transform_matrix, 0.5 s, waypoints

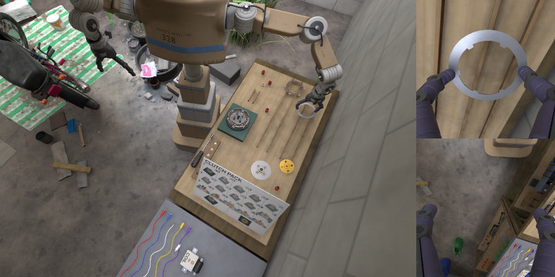R 339 -228 1274, 0 0 -100, 0 100 0, 126, tips 0 -74 146, 0 74 147. L 160 711 920, 0 1 -100, 3 100 1, 85, tips 0 52 146, 0 -49 146. Base. Camera 861 304 1961, -37 -11 -92, -19 98 -4
right matrix: -1.000 0.001 -0.001 0.339 0.001 1.000 -0.001 -0.228 0.001 -0.001 -1.000 1.274; gripper: 0.126; thumb: 0.000 -0.074 0.146; index: 0.000 0.074 0.147
left matrix: -0.999 0.034 0.004 0.160 0.034 0.999 0.005 0.711 -0.004 0.005 -1.000 0.920; gripper: 0.085; thumb: 0.000 0.052 0.146; index: 0.000 -0.049 0.146
base: 0.000 0.000 0.000

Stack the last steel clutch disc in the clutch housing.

right matrix: -1.000 0.001 -0.002 0.340 0.001 1.000 0.000 -0.228 0.002 0.000 -1.000 1.274
left matrix: -0.998 -0.066 0.005 0.217 -0.066 0.998 0.001 0.531 -0.005 0.001 -1.000 0.958; gripper: 0.071; thumb: 0.000 0.037 0.146; index: 0.000 -0.027 0.145
